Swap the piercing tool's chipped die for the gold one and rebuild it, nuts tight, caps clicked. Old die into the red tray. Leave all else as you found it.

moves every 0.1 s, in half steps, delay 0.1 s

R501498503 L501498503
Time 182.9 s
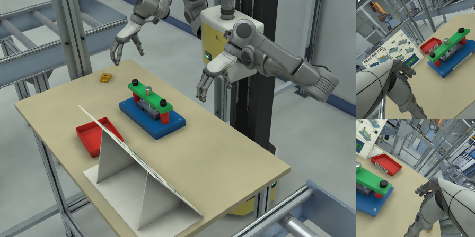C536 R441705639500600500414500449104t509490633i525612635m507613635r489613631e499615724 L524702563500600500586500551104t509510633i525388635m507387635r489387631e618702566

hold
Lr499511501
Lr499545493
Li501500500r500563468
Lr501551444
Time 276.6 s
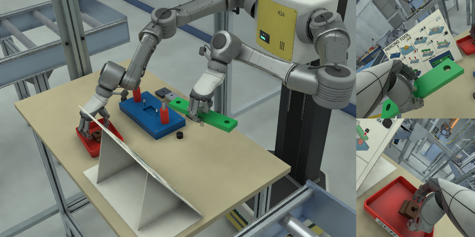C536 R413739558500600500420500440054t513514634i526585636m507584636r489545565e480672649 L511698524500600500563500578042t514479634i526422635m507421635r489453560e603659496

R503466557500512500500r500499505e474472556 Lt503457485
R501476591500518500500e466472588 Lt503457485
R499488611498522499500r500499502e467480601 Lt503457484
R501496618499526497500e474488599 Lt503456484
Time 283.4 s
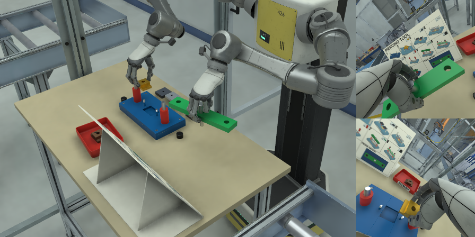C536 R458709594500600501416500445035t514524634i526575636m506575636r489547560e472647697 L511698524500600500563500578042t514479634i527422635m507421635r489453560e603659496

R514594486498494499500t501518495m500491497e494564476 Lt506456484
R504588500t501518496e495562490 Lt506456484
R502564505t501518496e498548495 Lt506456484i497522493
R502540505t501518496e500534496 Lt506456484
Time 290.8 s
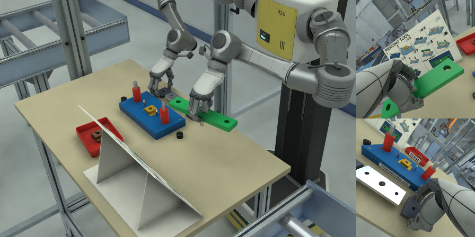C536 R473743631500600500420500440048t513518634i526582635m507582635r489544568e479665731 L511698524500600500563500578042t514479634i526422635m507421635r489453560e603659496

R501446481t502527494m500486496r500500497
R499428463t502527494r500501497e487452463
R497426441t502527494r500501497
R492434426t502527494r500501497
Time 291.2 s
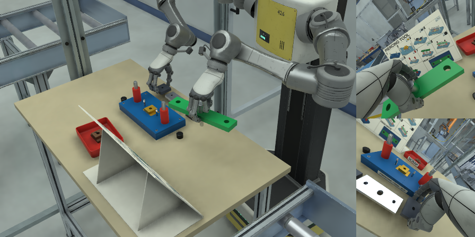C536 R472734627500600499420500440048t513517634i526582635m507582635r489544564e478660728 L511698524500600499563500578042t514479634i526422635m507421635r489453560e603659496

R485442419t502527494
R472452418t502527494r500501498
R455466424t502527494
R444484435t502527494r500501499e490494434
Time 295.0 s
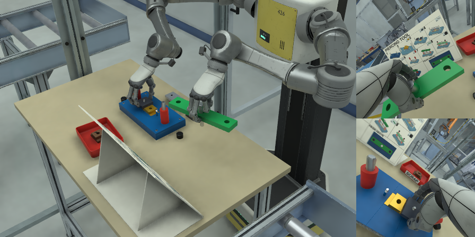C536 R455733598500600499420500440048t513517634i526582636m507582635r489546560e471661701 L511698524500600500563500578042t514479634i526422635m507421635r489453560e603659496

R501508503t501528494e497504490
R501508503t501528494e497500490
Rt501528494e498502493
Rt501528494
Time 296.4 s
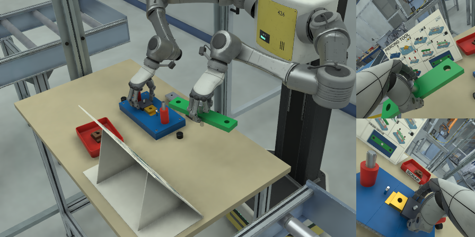C536 R455735598500600499420499441053t513514634i526584636m507584635r489546560e471662701 L511698524500600500563500578042t514479634i526422635m507421635r489453560e603659496

R502492501i500508500m500507500r500497507
R502480501t500497500i500505500r500498507
R515470500r500500506
R547470495t500501500r500500504
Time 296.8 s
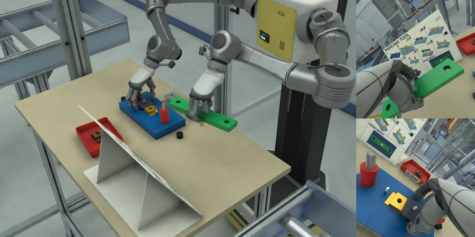C536 R455733597500600499420499440066t512509634i526592636m507591635r489543567e471661701 L511698524500600500563500578042t514479634i526422635m507421635r489453560e603659496

R580478488
R599492483e496504460
R608504482r500500501
R611510481
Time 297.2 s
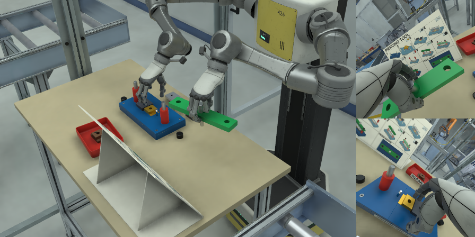C536 R469729595499600499420499441066t512510634i526592636m507592635r489543571e471660697 L511698524500600500563500578042t514479634i526422635m507421635r489453560e603659496

R611510481503498499500
R610510483e504522431
R605512483e507524428
R594522485e511532429
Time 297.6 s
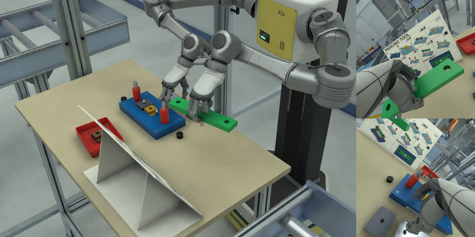C536 R491732591500600500420499440066t512510634i526592636m507592635r489543571e471665684 L511698524500600500563500578042t514479634i526422635m507421635r489453560e603659496

R571526489e511534444
R538514496e507520471
Re500502494
hold
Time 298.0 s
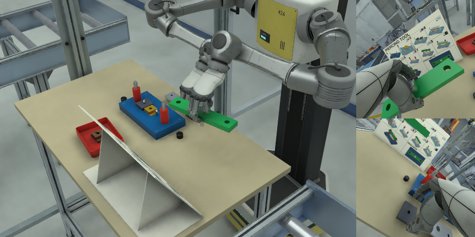C536 R506736587499600500420500440066t512510634i526592636m507592635r489543571e472671673 L511698523500600500563500578042t514479634i526422635m507421635r489453560e603659496

hold
R499514504t500502500i500498500m500497500
R500532504t501504500i500495500m500495500
R500534504t501504500m500495500
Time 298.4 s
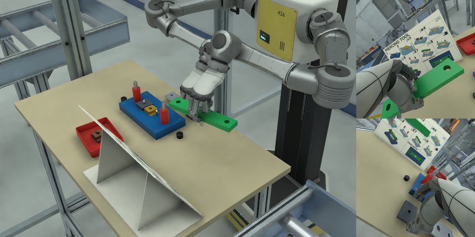C536 R505738588500600500420500440063t512511634i526591636m507590635r489543571e473673673 L511698524500600500563500578042t514479634i526422635m507421635r489453560e603659496

R500524504t501504500i500495500m500495500
R500514504t501504500i500495500m500495500
R500506504t501504500i500495500m500495500
R501502503t501504500i500495500m500495500
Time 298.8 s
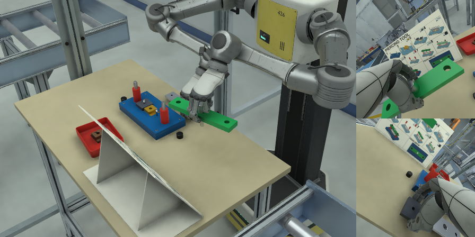C536 R505743588500600500420500440053t513515634i526585636m507584635r489543571e473676674 L511698524500600500563500578042t514479634i526422635m507421635r489453560e603659496

Ri500498500m500498500
Rt501514498i499494499m500494498r500500498
Rt502524496i499490498m499490497r500500497
Rt502526495i499488498m499488497r500500497
R501498503t502527494i499486497m499486496r500500497
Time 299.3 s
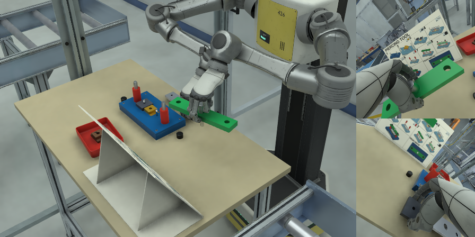C536 R505743588500600500420500440049t513517634i526582635m507582635r489543569e473676674 L511698524500600500563500578042t514479634i526422635m507421635r489453560e603659496

R501490503t502527494r500500497
R499480504t502527494r500500497
R485454505t502527494r500500497e493462512
R469434507t502527494i499487498r500501497e490444526
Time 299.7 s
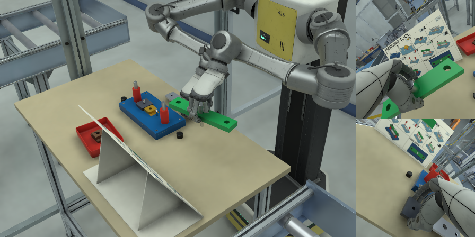C536 R505741588500600501420500440048t513517634i526582635m507582635r489543565e472673675 L511698524500600500563500578042t514479634i526422635m507421635r489453560e603659496

R449424510t502527494r500501497e488436541
R431432512t502527494e489440549
R418440506t502527494r500501498e490448552
R415448499t502527494e497454542
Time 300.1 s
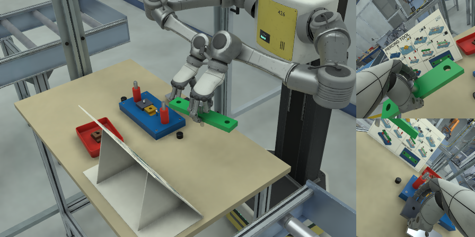C536 R495729590500600500420500440048t513518634i526582635m507582635r489544562e471663681 L511698524500600500563500578042t514479634i526422635m507421635r489453560e603659496

R415464482t501527494r500501499e499470519
R417478465t501527494r499502499e502488494
R427498456t501527494e499504480
R441514460t501527494e499514476
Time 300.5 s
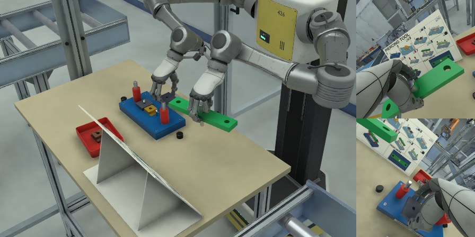C536 R477722586500600501420501440048t513518634i526582635m507582635r489546561e470656686 L511698524500600499563500578042t514479634i526422635m507421635r489453560e603659496

R466518476t501527494e502516479
R491522494t501527494e499522491
Rt501527494e499514497
R503500503t501527494
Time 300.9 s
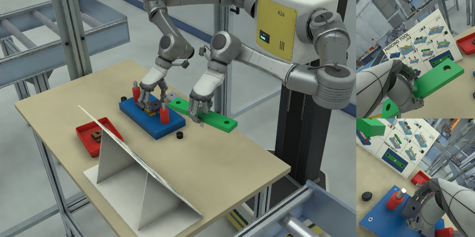C536 R468725580500600501420501440048t513518634i526582635m507582635r488547560e471659683 L511699524500600500563500578042t514479634i526422635m507421635r489453560e603659496

Rt501527494
Rt501527494
Rt501527494
Rt501527494
R503496503498500499500t501527494
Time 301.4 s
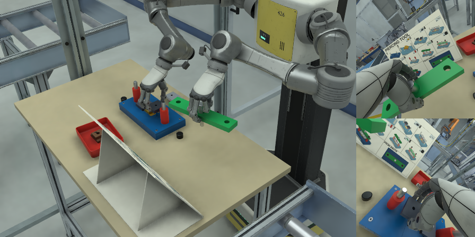C536 R469726580500600500420500440048t513518634i526582635m507582635r488547560e471660683 L511698524500600500563500578042t514479634i526422635m507421635r489453560e603659496

R503498503t501527494
R500504504499500497500t501527494
R500510504t501527494
R501512503t501527494
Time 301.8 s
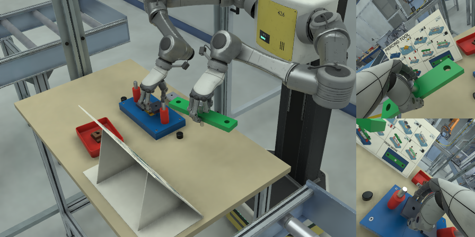C536 R469727580501600500420501440048t513518634i526582635m507582635r488547560e471660683 L511698524500600500563500578042t514479634i526422635m507421635r489453560e603659496

R503512499t501527494
R502510501t501527494
R502504505t501527494
R502500507t501527494m500487497
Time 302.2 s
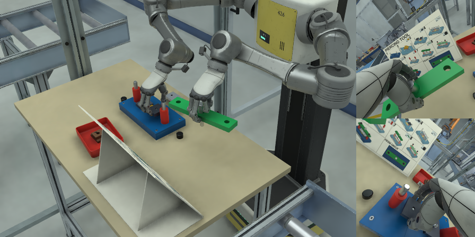C536 R469730580501600500420501440048t513517634i526582635m507582635r488547560e471663683 L511698524500600500563500578042t514479634i526422635m507421635r489453560e603659496

R500500504t500527494
Rt500527494
R504496501t500527494
R506498502t500527494
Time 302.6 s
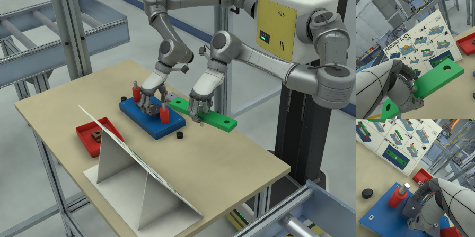C536 R468731580501600500420501440048t513517634i526582635m507582635r488547560e471663683 L511698524500600500563500578042t514479634i526422635m507421635r489453560e603659496

R504500501t500527494
Rt500527494
Rt500527494
R501496503t500527494
Rt500527494
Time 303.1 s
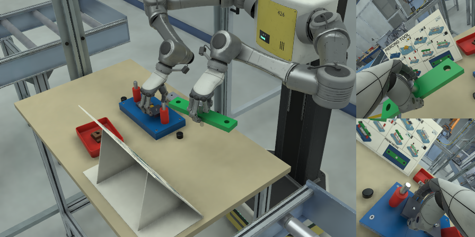C536 R469731580501600500420501440048t513517634i526582635m507582635r488547560e471664683 L511698524500600500563500578042t514479634i526422635m507421635r489453560e603659496

Rt500527494
R501498503499502502500t500527494
R502500501t500527494
R504502501499502502500t500527494
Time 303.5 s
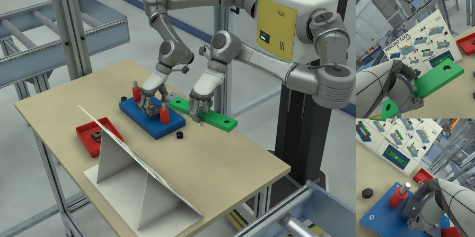C536 R468731580501600500420500440048t513517634i526582635m507582635r488547560e471664683 L511698524500600500563500578042t514479634i526422635m507421635r489453560e603659496

R504504501t500527494
R502506501t500527494
R502506501t500527494e501504492
R501506503t500527494e500500494
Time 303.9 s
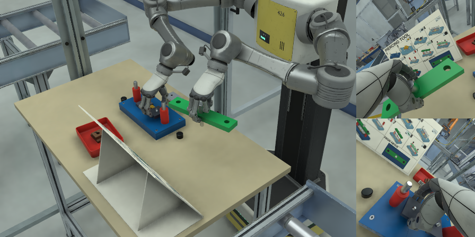C536 R469733580500600499419500441048t513517634i526582635m507582635r488547560e471665682 L511698524500600500563500578042t514479634i526422635m507421635r489453560e603659496

R501508503t500527494
R501508503t500527494
R501502503t500527494
Rt500527494
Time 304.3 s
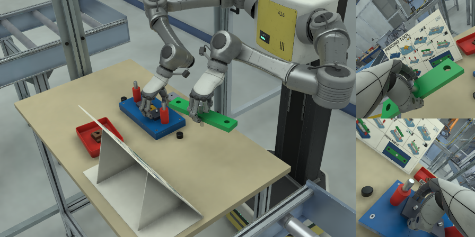C536 R469735580500600499419500441048t513517634i526582635m507582635r488547560e471666682 L511698524500600500563500578042t514479634i526422635m507421635r489453560e603659496

Rt500527494
Rt500527494
Rt500514498i499493499m500493498
Rt500501500i500500501m500499500 Lt508456484i498522493m498521493
Rt500499500i500501500m500501500
hold
Rt500500499i500501500m500501500
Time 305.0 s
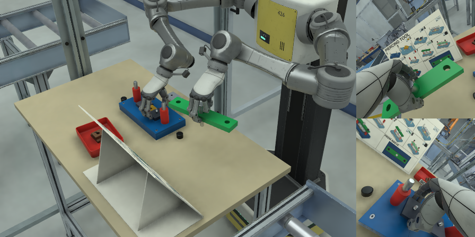C536 R468735580500600499419500441052t513515634i526583636m507583636r488547560e471666682 L511698524500600500563500578042t514479634i526422635m506422635r489453560e603659496

Rt500499500i500501500m500501500
Rt499496500i500505500m500505500
Rm500505500r500498505
R501488503t500499500r500499505
R501474503r501499506
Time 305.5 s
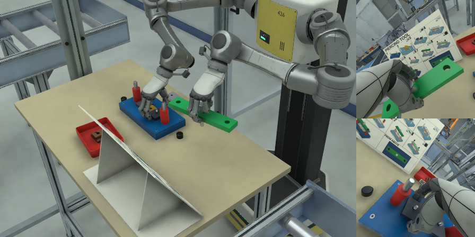C536 R469735580500600499419500441060t512512634i526588636m507589636r488545564e471665682 L511698524500600500563500578042t514479634i526422635m506422635r489453560e603659496

R508460512r501499505
R519452527t500501500m499500500r500499505
R534456545i499500500r500498504
R544472564e497476546
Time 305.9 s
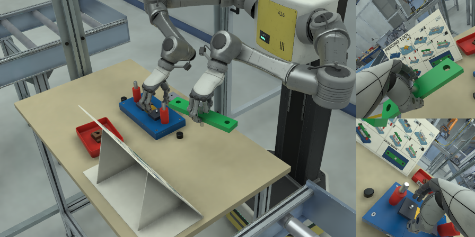C536 R472726584500600499419499441060t512513634i526588636m507589636r489544570e470660687 L511698524500600500563500578042t514479634i526422635m506422635r489453560e603659496

R552488576503498499500
R555496579
R555508578
R552516574
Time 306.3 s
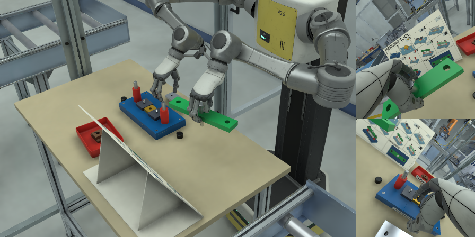C536 R481725598500600499420499440060t512513634i525588636m506589636r489543571e470659695 L511698524500600500563500578042t514479634i526422635m506422635r489453560e603659496

R544534562 Lt507456484m500520493
R530552544500498500500e504540523 Lt507456484
R519552523e502534512 Lt507456484
R507528509e501518503 Lt507456484
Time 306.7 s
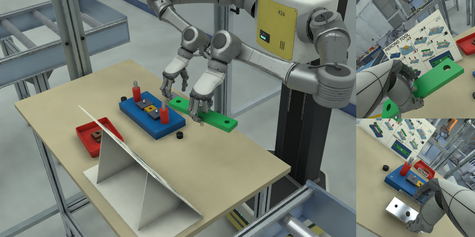C536 R489733609500600499420499440060t512513634i525588636m506589636r489543571e471664704 L511698524500600500563500578042t514479634i527422635m506421635r489453560e603659496

R503506503 Lt507456484m499521492
Lt507456484
Lt507456484
R501504503t501504500i500497500m500496500 Lt507456484
R501518503502502501500t501505500i500495500m500495500 Lt507456484
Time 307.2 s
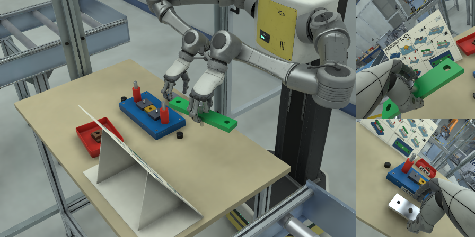C536 R489735609500600499420500440060t512513634i525588636m506589636r489543571e471667704 L511698524500600500563500578042t514479634i527422635m506421635r489453560e603659496

R501524503t501505500m500495500 Lt507456484
R502522501t501504501i500495500m500495500 Lt507456484
R502514501t501504501i500494500m500494500 Lt507456484
R503506503t501504500i500494500m500494500 Lt507456484
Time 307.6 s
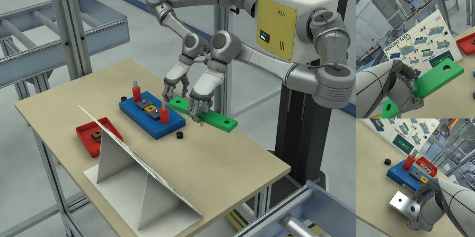C536 R489739609500600500420500440048t513518634i525583636m506583636r489543571e472670703 L511698524500600500563500578042t514479634i527422635m506421635r489453560e603659496

Rt501505500i500494500m500494500 Lt507456484
Rt500502500i500499500m500499500 Lt507456484
Rt501509498i500495499m500495498r500500499 Lt507456484
Rt501518496i499491498m500492497r500500497 Lt507456484
R501500503t502524494i499487497m500488496r500500497 Lt507456484
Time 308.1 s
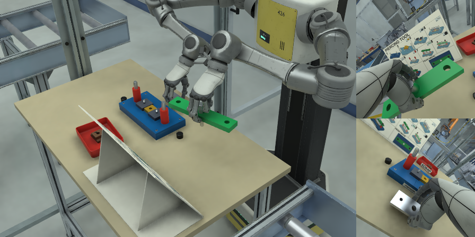C536 R489740609500600500420500440039t514522634i526578636m507578635r489543570e472671703 L511698524500600500563500578042t514479634i527422635m506421635r489453560e603659496

Rt502523494r500500497 Lt507456484
R502494501t502524494i499487497m500488496r500500497 Lt507456484
R502486501t502523494r500500497 Lt507456484
R492472493t502523494r500500497 Lt507456484
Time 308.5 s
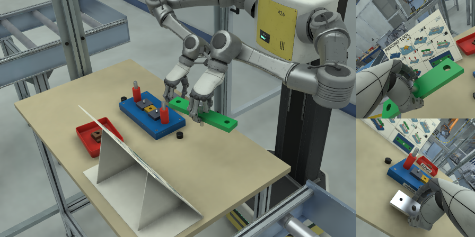C536 R489740609500600500420500440038t514523634i526577636m507578635r489543566e472671703 L511698524500600500563500578042t514479634i527422635m506421635r489453560e603659496

R472456478t502523494r500501497 Lt507456484
R452446464t502523494r500501497e496454483 Lt507456484
R437448454t502523494 Lt507456484
R431454447t502523494r500501498e496460473 Lt507456484
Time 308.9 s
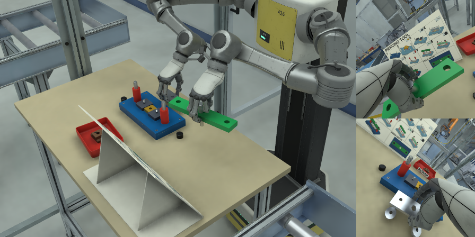C536 R482732604500600501420500440038t514523634i526577636m507578635r489544563e471665702 L511698524500600500563500578042t514479634i527422635m506421635r489453560e603659496

R429458446t502523494e498466467 Lt507456484
R432464448t502523494r500501499e499476465 Lt507456484
R437476452t502523494r500502499e499492463 Lt507456484
R456496465t502523494e498504473 Lt507456484
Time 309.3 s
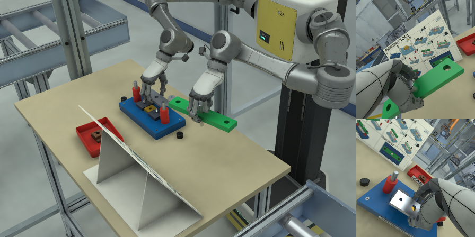C536 R467725592500600501420501440038t514523634i526577636m507578635r489545561e470658695 L511698524500600500563500578042t514479634i527422635m506421635r489453560e603659496

R478506485t502523494e497510486 Lt507456484
R496510500t502523494e500512494 Lt507456484
Rt502523494e501508498 Lt507456484e496502500
Rt502523494 Lt507456484
